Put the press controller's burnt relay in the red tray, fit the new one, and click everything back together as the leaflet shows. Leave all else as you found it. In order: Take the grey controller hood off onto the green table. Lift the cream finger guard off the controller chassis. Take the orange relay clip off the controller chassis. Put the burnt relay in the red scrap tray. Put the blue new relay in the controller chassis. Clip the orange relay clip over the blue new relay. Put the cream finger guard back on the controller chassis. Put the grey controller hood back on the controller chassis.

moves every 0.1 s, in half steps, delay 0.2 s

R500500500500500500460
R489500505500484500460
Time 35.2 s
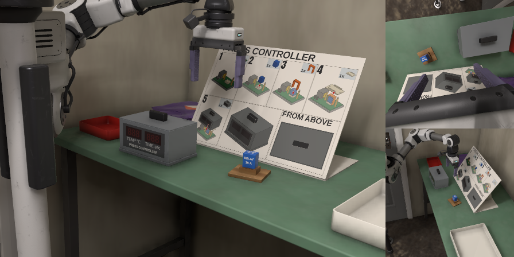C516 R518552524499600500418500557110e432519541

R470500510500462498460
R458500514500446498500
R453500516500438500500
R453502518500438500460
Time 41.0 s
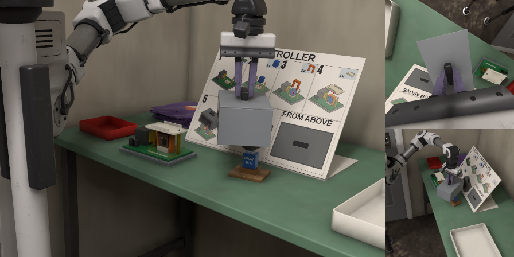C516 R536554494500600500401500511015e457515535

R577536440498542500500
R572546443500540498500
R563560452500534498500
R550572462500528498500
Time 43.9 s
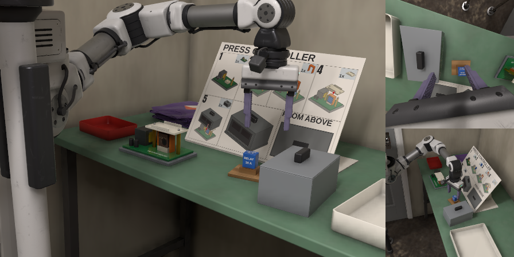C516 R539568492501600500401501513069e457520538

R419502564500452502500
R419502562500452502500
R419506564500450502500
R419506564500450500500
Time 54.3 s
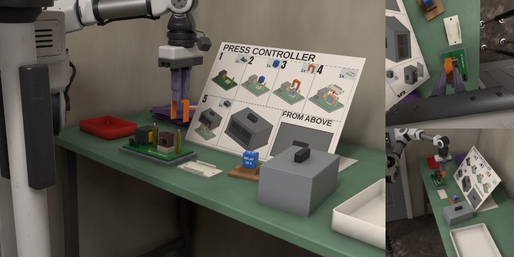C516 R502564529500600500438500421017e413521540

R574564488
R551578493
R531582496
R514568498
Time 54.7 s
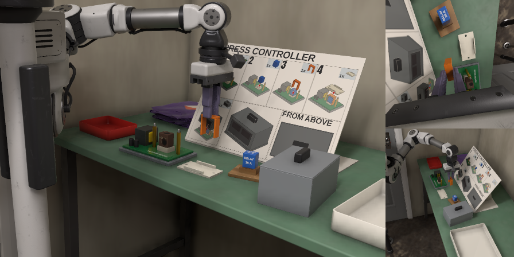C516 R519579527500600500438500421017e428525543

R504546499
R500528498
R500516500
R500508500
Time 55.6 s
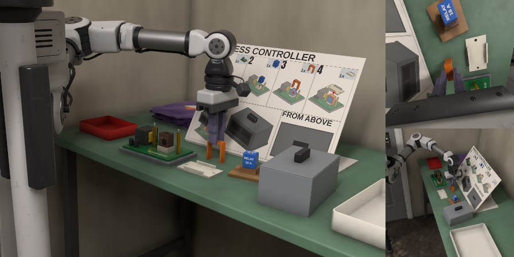C516 R520588527500600500438500421017e430530545

hold
R500500500
hold
hold
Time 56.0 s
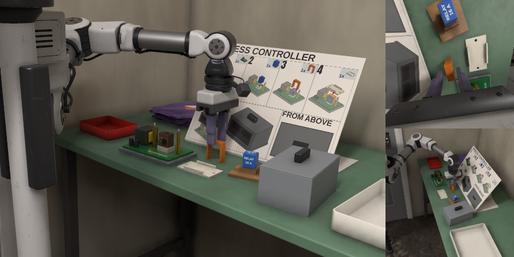C516 R520589526500600500438500421033e430530545

hold
R496478501500500500508
R490454501
R469442504
R446444509
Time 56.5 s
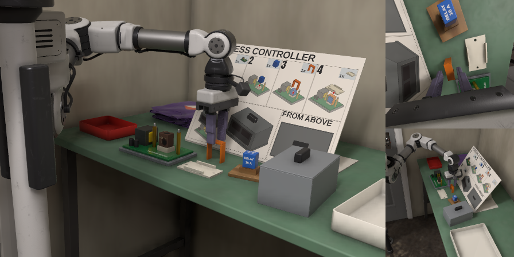C516 R520585527500600500438500421033e429528544

R424462512502500500500
R409482514
R405500515
R411514514
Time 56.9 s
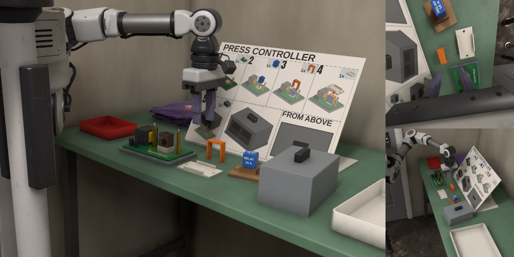C516 R504575529501600501438501421041e413525541

R436526509
R463532505
R486522502
R496508501
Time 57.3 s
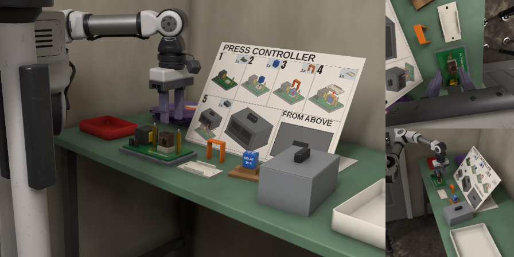C516 R490579531501600500438501421041e398529538

hold
hold
R500522500
R500540500
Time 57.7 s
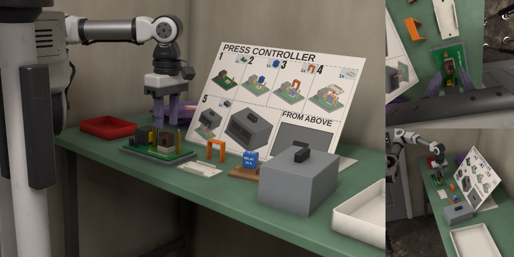C516 R489581532500600500438501421041e398530538

R500542498
R500530498
R502516500
hold
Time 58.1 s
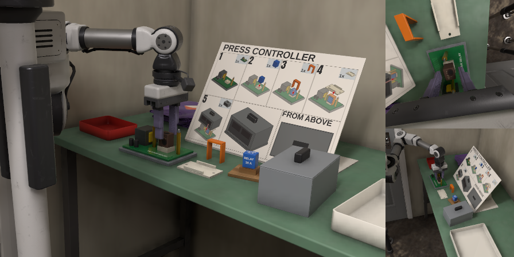C516 R489589531500600500438500421041e398533539

R500500500
hold
R500500500500500500460
R500500500
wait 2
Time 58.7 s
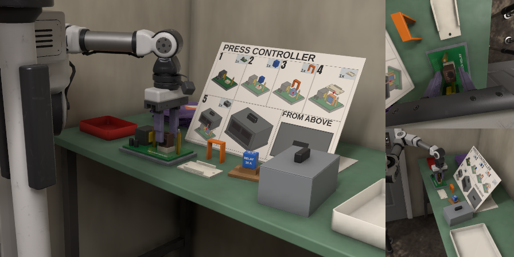C516 R489589531500600500438500421034e398533539

hold
hold
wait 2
R500484500
R498466502
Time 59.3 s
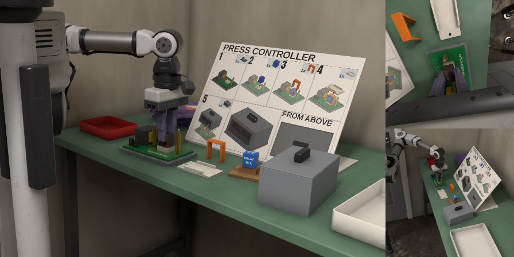C516 R489589531500600500438500421023e398533539

R495440503
R491420509
R476414525
R460422543500498502500
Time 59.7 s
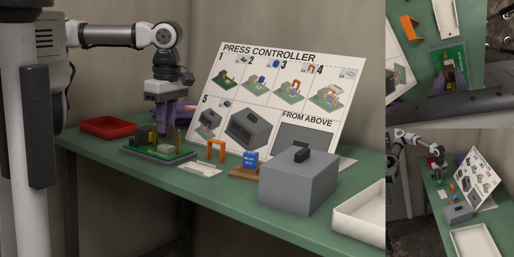C516 R488577532501600500438501421023e397528537

R443448563500496502500
R431474575500496500500
R426494581500496500500e445506470
R426502581e452490465
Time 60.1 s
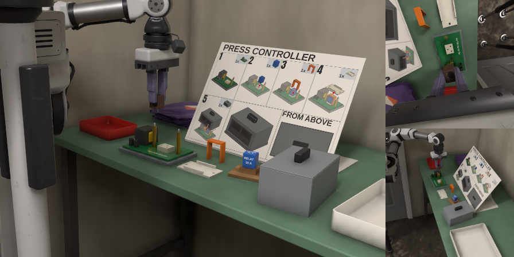C516 R479565543500600500440500420023e388527532

R426508581502496502500e458498470
R426512581502496500500
R426520581500496500500
R429528577500496500500
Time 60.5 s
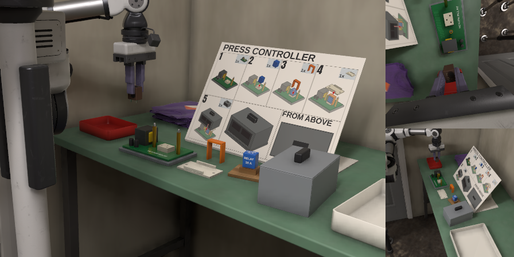C516 R461567563501600500442500419023e379528526

R434544570502496500500
R443556561502496500500
R462562541
R500502502500500500500
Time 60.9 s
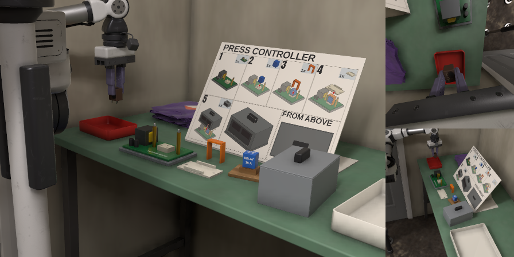C516 R449573576500600501444500417023e374533524

R502496498
hold
hold
hold
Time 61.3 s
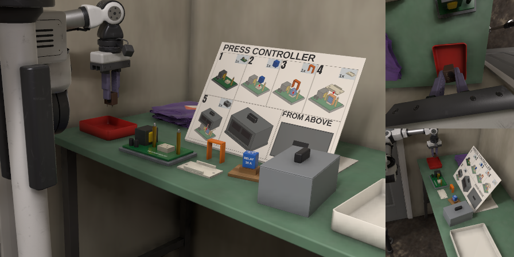C516 R448574577499600502444501417023e374533524

R497504504500500500500
Re501488496
R500504502e501480494
Re501474492
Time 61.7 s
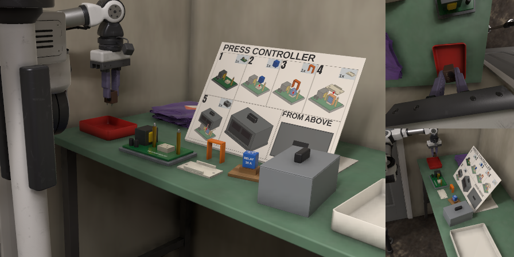C516 R447574578499600502444501417023e374532524

hold
R500500500
hold
hold
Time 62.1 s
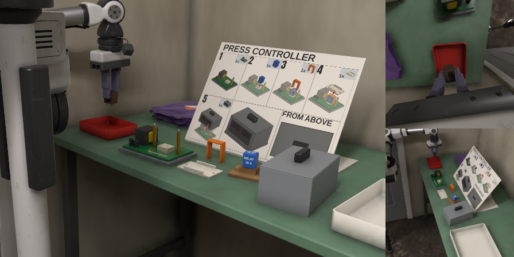C516 R447574578499600502444501417023e374529523

hold
Re501484494
Re504460486
Re506448483
R500500498e509448481
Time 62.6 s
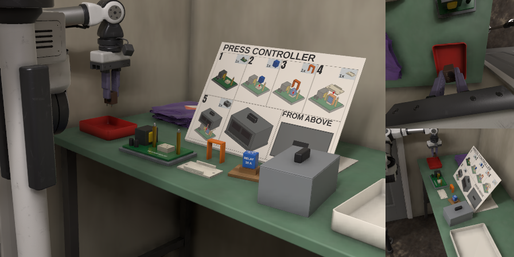C516 R447574578499600502444501417023e375525522

Re508464487
hold
hold
hold
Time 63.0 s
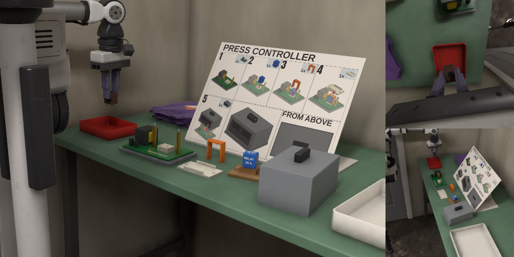C516 R447574577499600502444501417023e376517519

R500500502
R497500504 B500498500
R493500507 B499496500
R491500509 B499493500
R486500512 B499491500
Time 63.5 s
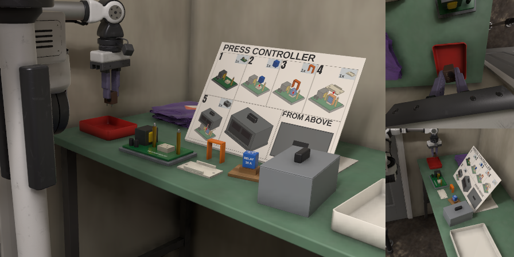C516 R447574578499600502444501417023e377518518

R484500516 B499489500
R481500518 B498487500
R479500517 B498486500
R477500519 B498485500
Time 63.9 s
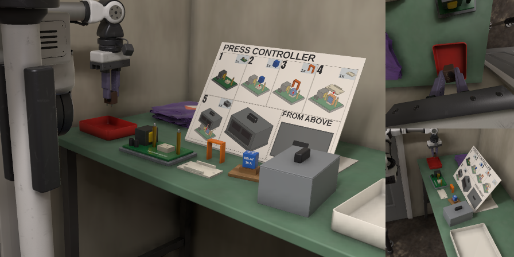C516 R447574578500600502444501417023e379519515

R475500521 B498485500
R477500521 B498485500
R477500519 B499485500
R479500519 B499486500
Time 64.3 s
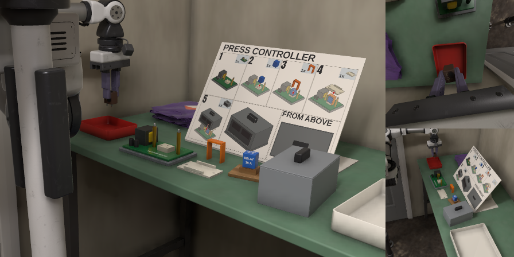C516 R447574578499600502444501417023e384520511

R481500518 B498487500
R484500514 B498489500
R486500512 B499490500
R490500511 B499493500
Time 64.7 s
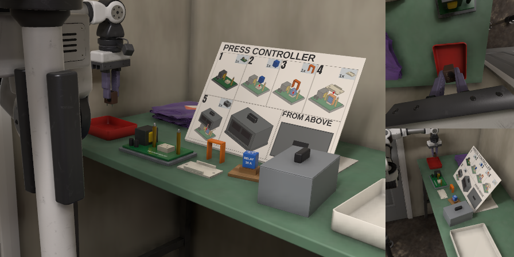C516 R447574578499600502444501417023e388521507

R493500507 B499495500
hold
hold
hold
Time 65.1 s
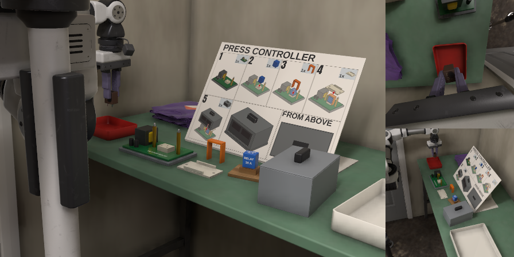C516 R447574577499600502444501417023e389521506

hold
R500500500
hold
hold
R500504500
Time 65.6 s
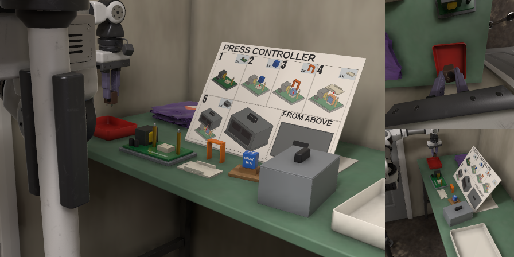C516 R447574578499600502444501417023e389521506

R495522503498500500500
R491544507496500497500
R493558505
R498562502
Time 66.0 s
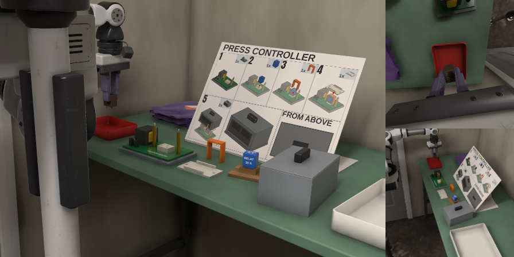C516 R446580579500600500444500417023e389524507

R500556500
R500544500
R500530500
R500518500
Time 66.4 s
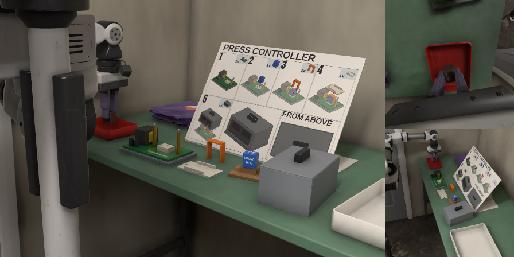C516 R446591578500600500444500417023e387529508

R500508500
hold
R500500500
hold
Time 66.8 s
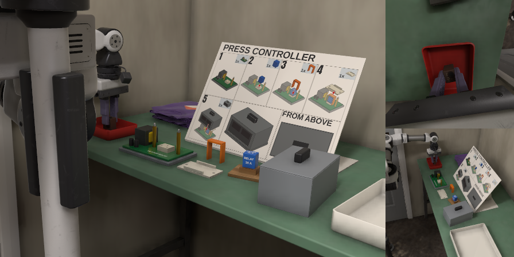C516 R446593578500600500444500417023e387531508

hold
R500502500
R500504500
hold
hold
R500502500500500500516
hold
R500500500
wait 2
R500500500
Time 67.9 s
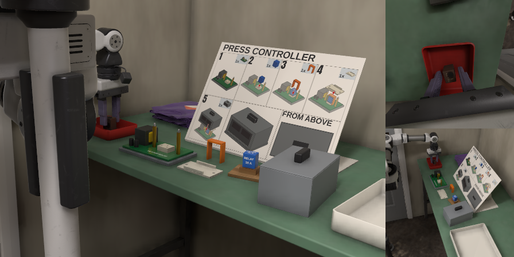C516 R446593578500600500444500417039e387531508

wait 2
R505476497500500500503
R511454491
R534446472500498500500
R557452455
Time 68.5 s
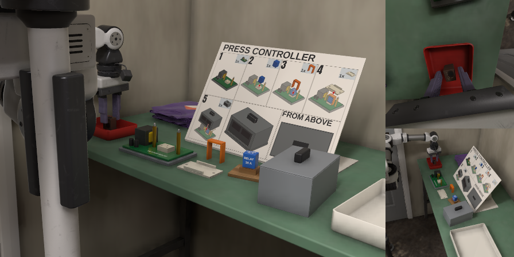C516 R447588578500600500444500417039e387528508

R575462442500498500500
R579472436498496500500e516496512
R584480435498496500500e520504519
R583486437500496500500e526494520
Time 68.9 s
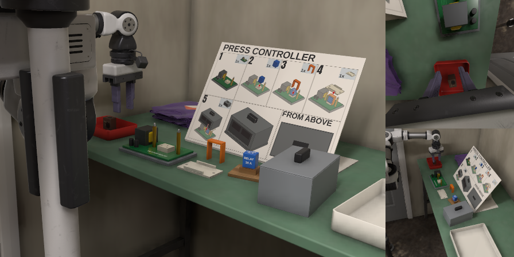C516 R464579564500600500446500416042e390523508

R584488435500496500500
R584492433498496500500e535500527
R584494435498496500500e540514534
R584494435e546506533
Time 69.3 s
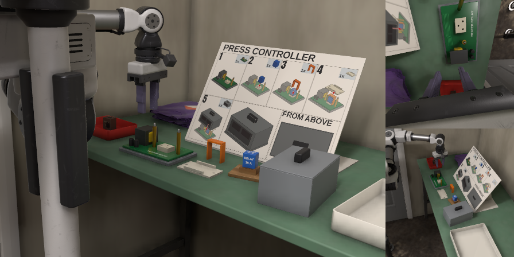C516 R480577552500600500449500414042e397522513

R584494435500496500500
R584496435
R584498435498496498500e564514537
R586498435498496498500e570520538
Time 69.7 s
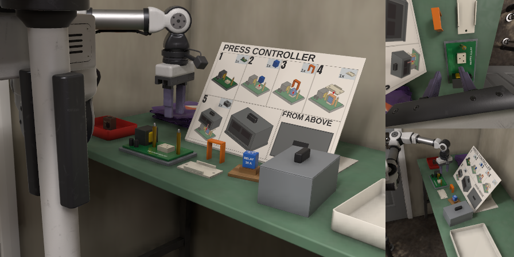C516 R500576536499600501451500413042e408521519

R586500435e577500529
R584500433500496500500e582484519
R584502433e584488518
R584504435500496498500e592518525
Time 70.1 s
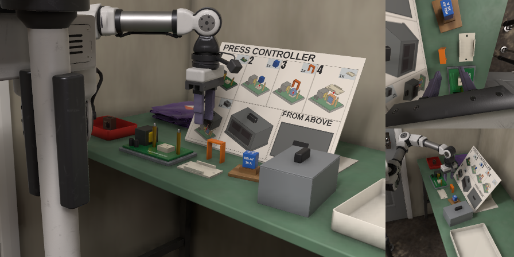C516 R519576521500600500454500411042e425521526

R581510438500496498500e592524521
R577518442498496500500
R557524455
R536526473
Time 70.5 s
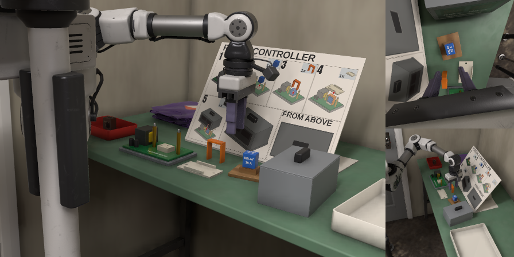C516 R534578509500600500456500410042e445524529

R516518488500500498500
R505506497
hold
hold
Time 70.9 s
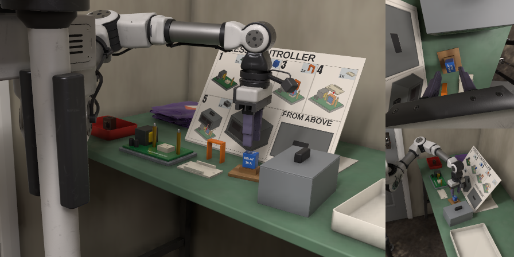C516 R539582505500600500457500410042e450525530

R500514498
R501530494
R501538494
R500538498
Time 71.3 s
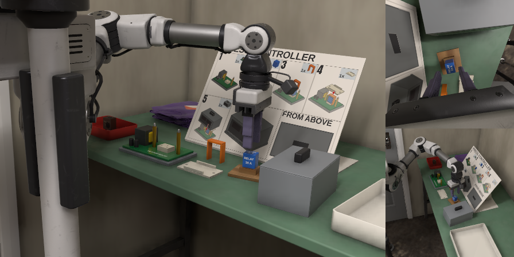C516 R539586504500600500456500410042e450526530

R500530500
R500520500
hold
R500502500
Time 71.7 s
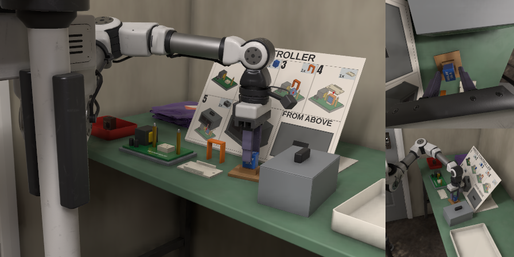C516 R539591504500600500456500410042e451529531

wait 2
R500500500500500500460
R500500500500500500460
R500500500500500500460
R500500500500500500465
hold
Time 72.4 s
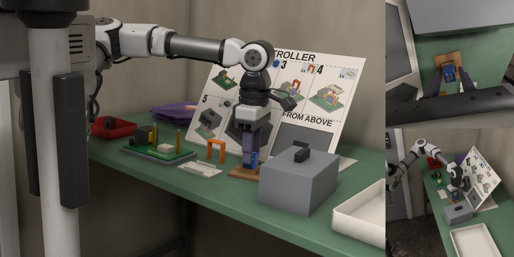C516 R539591504500600500456500410023e451529531

hold
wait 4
R500482502
R495462503
R483438510500502500500
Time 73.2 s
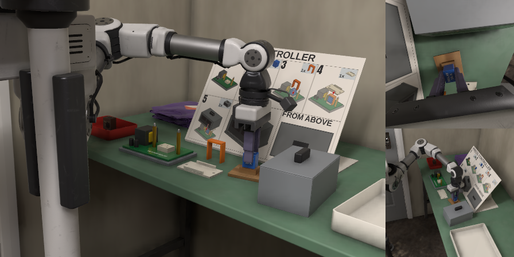C516 R539590504500600500456500410023e451528531

R467424518500504500500
R441426530500508500500
R422442542500510502500
R409460548500510502500
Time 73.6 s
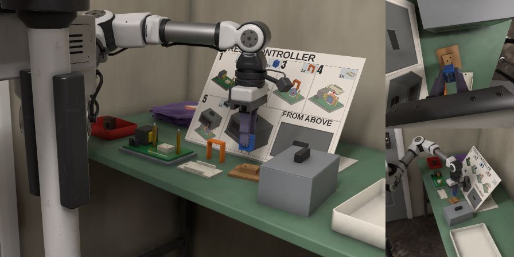C516 R534577507501600500454500411023e442523529

R404474552500512502500
R402484553502512500500
R402492553502512500500
R402498553500512502500
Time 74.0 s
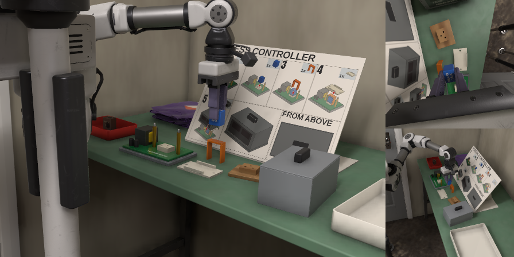C516 R511569519501600500446500416023e421524526

R408506550500512502500
R428514537500510502500e435512471
R452522524500506502500e455490472
R476516513e476484481
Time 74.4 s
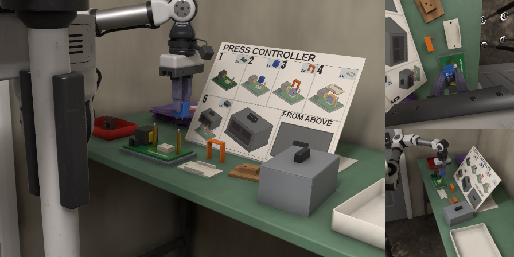C516 R492570530500600500439500421023e403530520

Re493494493
hold
hold
R502518500
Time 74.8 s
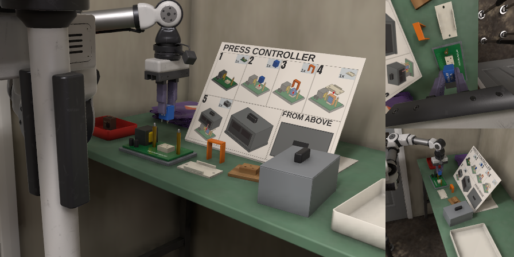C516 R489572531500600500438500421023e400528517

R502540500
R500554502
R500556500
R500544500
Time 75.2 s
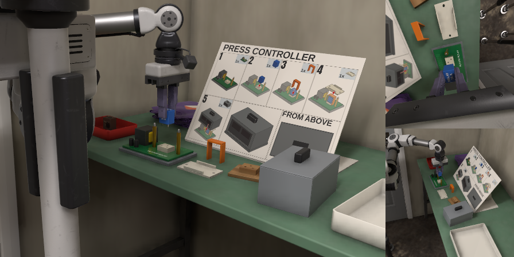C516 R490579532500600500438499421023e400531518

R500528500
R500512500
hold
hold
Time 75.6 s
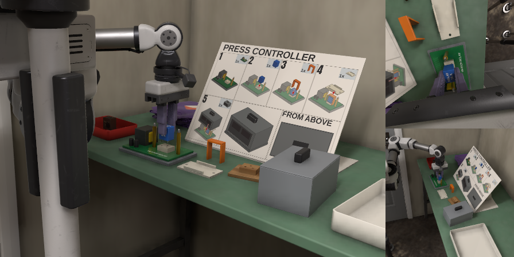C516 R490586531500600500438500421023e399534519

hold
R500504500
R500508500
R500512500
R500512500
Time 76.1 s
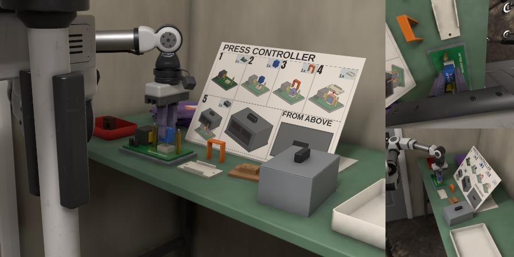C516 R489587532500600500438500421023e399535519

R500512500
R500510500
R500508500
hold
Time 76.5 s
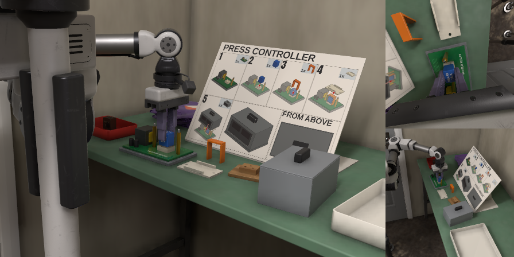C516 R489589532500600500438500421023e399536519

hold
R500502500500500500516
R500500500
hold
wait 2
